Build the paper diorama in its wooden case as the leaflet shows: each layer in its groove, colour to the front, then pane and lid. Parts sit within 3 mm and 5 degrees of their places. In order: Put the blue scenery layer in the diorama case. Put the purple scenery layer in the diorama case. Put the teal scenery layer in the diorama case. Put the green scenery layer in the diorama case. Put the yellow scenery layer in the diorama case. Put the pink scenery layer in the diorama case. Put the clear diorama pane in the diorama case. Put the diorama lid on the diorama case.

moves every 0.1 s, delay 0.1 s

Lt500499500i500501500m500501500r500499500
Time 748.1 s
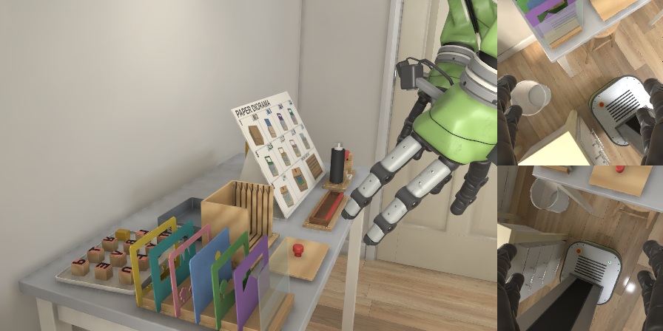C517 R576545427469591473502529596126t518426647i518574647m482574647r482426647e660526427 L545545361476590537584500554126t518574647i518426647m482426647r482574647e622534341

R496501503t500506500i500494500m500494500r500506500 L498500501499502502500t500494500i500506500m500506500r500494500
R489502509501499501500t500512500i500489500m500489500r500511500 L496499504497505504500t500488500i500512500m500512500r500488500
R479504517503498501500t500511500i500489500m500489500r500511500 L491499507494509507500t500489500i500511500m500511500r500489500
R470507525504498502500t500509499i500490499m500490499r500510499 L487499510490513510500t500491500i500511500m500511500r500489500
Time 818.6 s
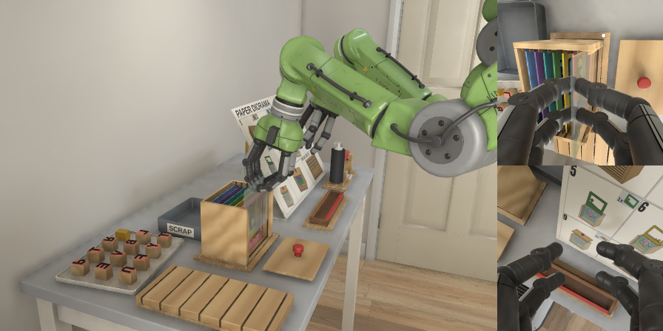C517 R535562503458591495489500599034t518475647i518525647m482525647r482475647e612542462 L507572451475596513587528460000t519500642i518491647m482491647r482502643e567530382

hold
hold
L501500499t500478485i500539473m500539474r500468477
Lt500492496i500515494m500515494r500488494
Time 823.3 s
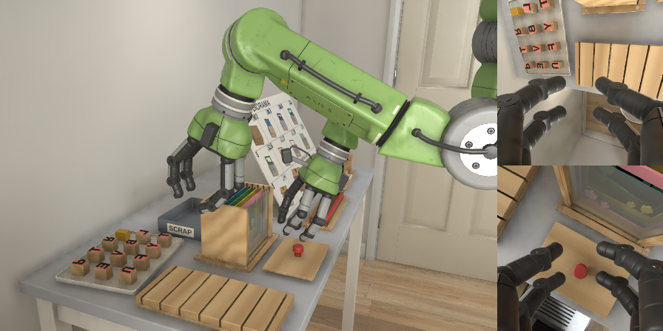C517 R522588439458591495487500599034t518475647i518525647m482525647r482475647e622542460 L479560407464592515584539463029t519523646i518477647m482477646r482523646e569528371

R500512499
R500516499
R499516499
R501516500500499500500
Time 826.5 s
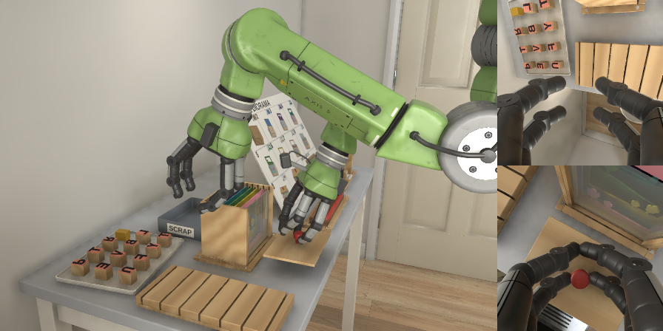C517 R521588438458590494487500599000t518494646i518507646m482517647r482483646e622544460 L479560407464592516584539463029t519523646i518477647m482477646r482523646e569530371

R499447501
R495448504
R489454508
R475472516501501499500
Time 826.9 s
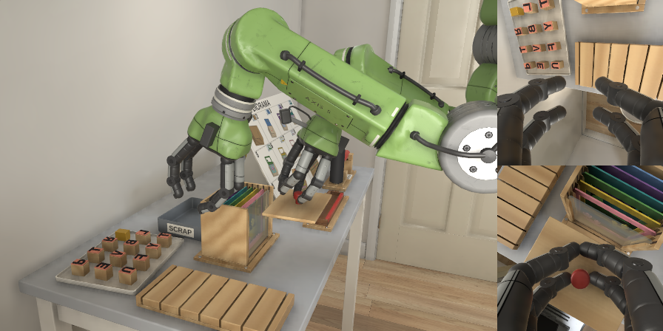C517 R519565440458590494487500599000t518494646i518507646m482517647r482483646e613542458 L479560407464592516584539463029t519523646i518477647m482477646r482523646e568530371

R463492524
R458503527500501500500
R462504526
R472503519
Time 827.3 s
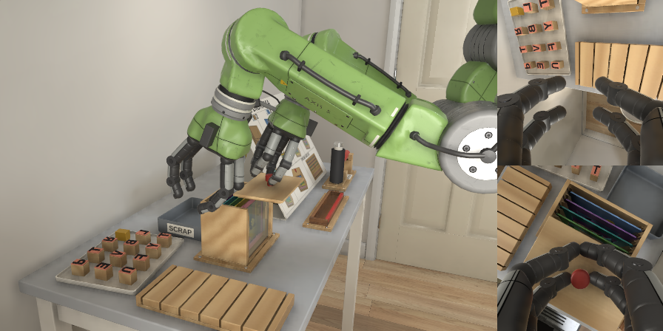C517 R503564451459591495488500599000t518494646i518507646m482517647r482483646e598540458 L479560407464592515584539463029t519523646i518477647m482477646r482523646e569530371

R483501512
R492499506
hold
R501499500
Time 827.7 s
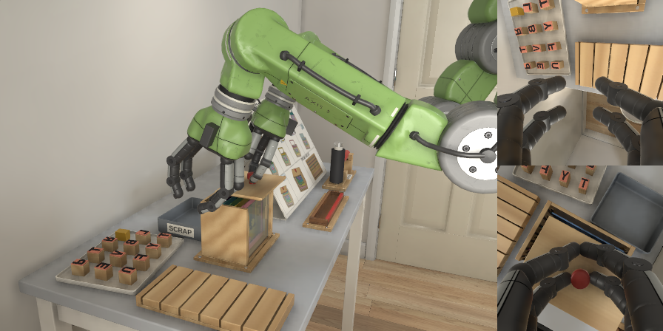C517 R498564454458591495488500599000t518494646i518507646m482517647r482483646e594539458 L479560407464592516584539463029t519523646i518477647m482477646r482523646e569530371

hold
hold
R500500500
R495500498
R490501496501501500500
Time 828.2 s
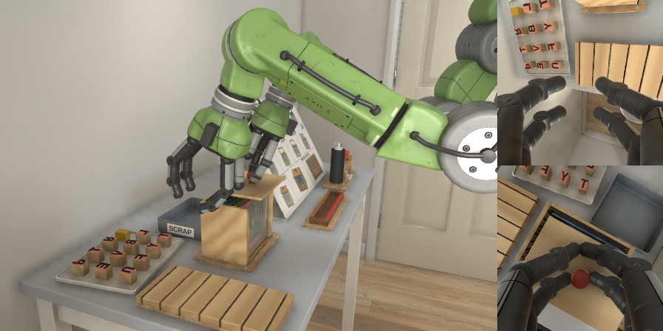C517 R497565454458591495488500599000t518494646i518507646m482517647r482483646e594539458 L479560407464592516584539463029t519523646i518477647m482477646r482523646e569530371

R488502494
R489504493
R493504495
R498504498
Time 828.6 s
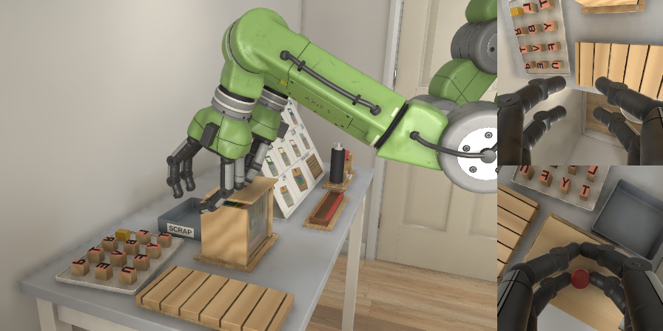C517 R492566452458591496489499599000t518494646i518507646m482517647r482483646e590538457 L479560407464592516584539463029t519523646i518477647m482477646r482523646e569530371

R500503498
R500501498
R500500498
R499500498
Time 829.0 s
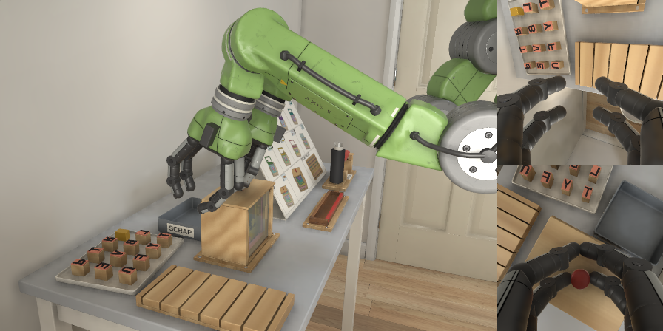C517 R492567451458591496489499599000t518494646i518507646m482517647r482483646e590538457 L479560407464592516584539463029t519523646i518477647m482477646r482523646e569530371

R499500499
R500500500m500494498
R501500502
R501500502
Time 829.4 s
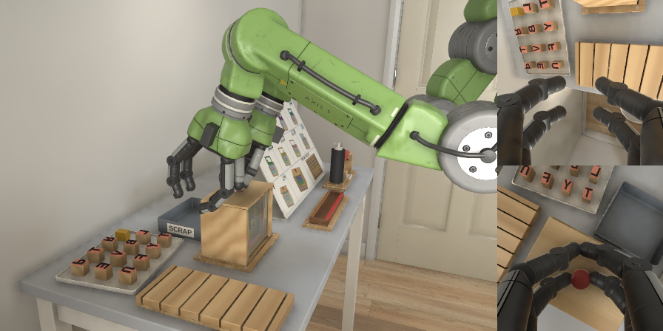C517 R491568451458591496489499599000t518494646i518507646m482517647r482483646e589538457 L479560407464592515584539463029t519523646i518477647m482477646r482523646e569530371

hold
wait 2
Rt500499500i500500499m500497499r500502499
Rt500484502i500515502m500509500r500491501
Rt500472502i500530502m500522501r500478501
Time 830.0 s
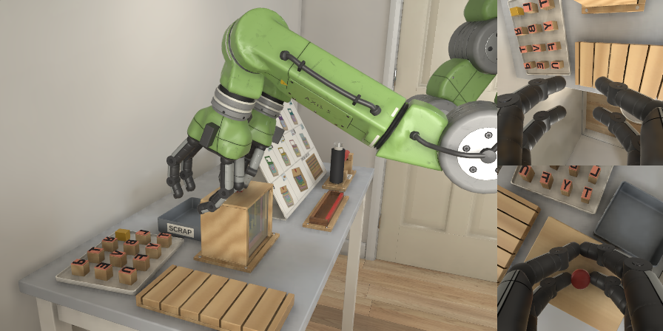C517 R491568451458591496489499599000t518492646i518508646m482517647r482483646e589538457 L479560407464592516584539463029t519523646i518477647m482477646r482523646e569530371

Rt500468500i500533501m500525500r500475500
hold
Rr500491499
hold
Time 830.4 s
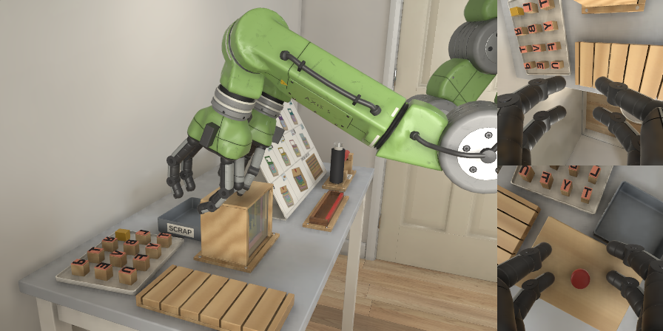C517 R491568451458591496489499599065t518459647i518540647m482541647r482459647e589538457 L479560407464592516584539463029t519523646i518477647m482477646r482523646e569530371

hold
hold
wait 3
R501495500
R501488501
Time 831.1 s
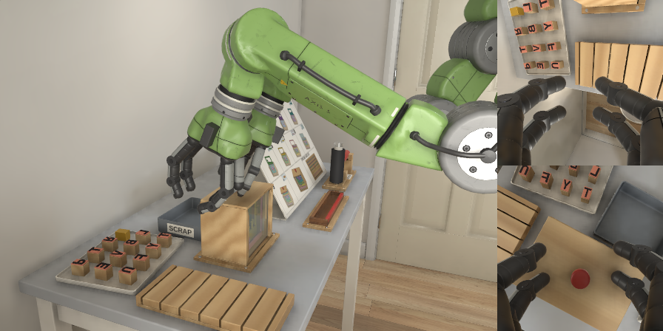C517 R491567451458591496489499599069t518458647i518543647m482543647r482457646e589538457 L479560407464592516584539463029t519523646i518477647m482477646r482523646e569530371

R502480501
R505473499
R513469496
R523469491e504499497
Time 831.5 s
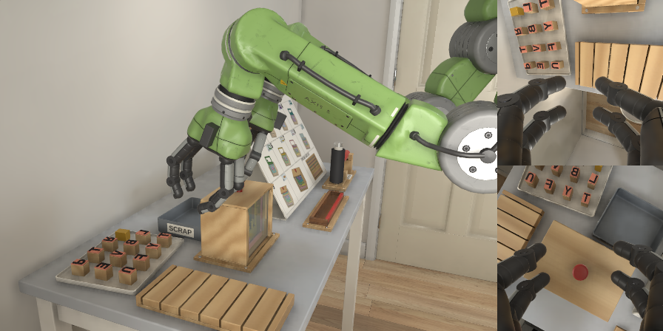C517 R493557451458591496489499599069t518458647i518543647m482543647r482457646e588537457 L479560407464592516584539463029t519523646i518477647m482477646r482523646e569530371

R529471488e508500497
R530473488e508500497
R525477490
R518486492
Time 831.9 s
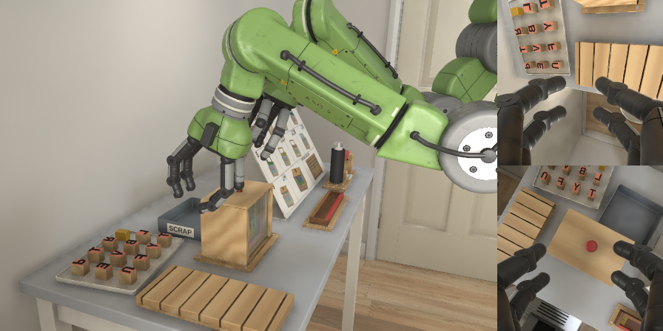C517 R504546446457590496489499599069t518457647i518543647m482543647r482457646e592537456 L479560407464592516584539463029t519523646i518477647m482477646r482523646e569530371

R510492496
R505496498
hold
hold
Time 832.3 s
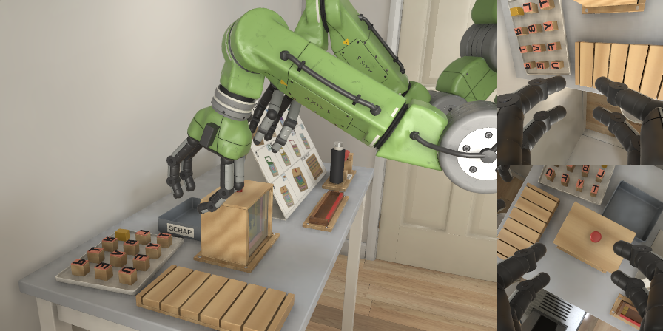C517 R507544445458591496489499599069t518457647i518543647m482543647r482457646e592536455 L479560407464592516584539463029t519523646i518477647m482477646r482523646e569530371

hold
hold
hold
hold
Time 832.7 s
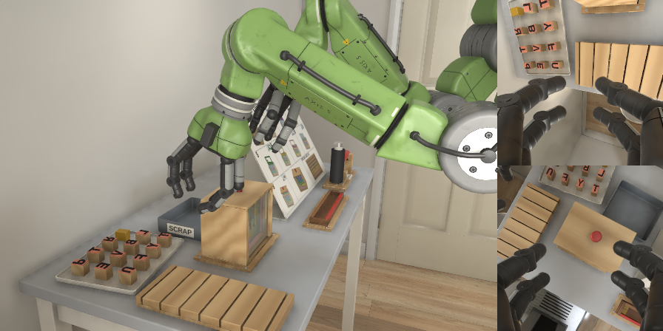C517 R507544445458591496489499599069t518457647i518543647m482543647r482457646e592536455 L479560407464592516584539463029t519523646i518477647m482477646r482523646e569530371

hold
hold
hold
hold
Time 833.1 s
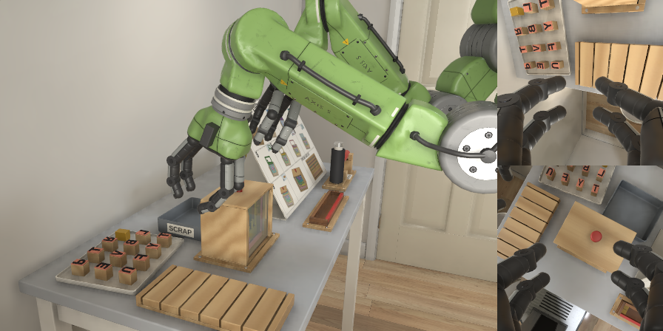C517 R507544445458591496489499599069t518457647i518543647m482543647r482457646e592536455 L479560407464592516584539463029t519523646i518477647m482477646r482523646e569530371

done
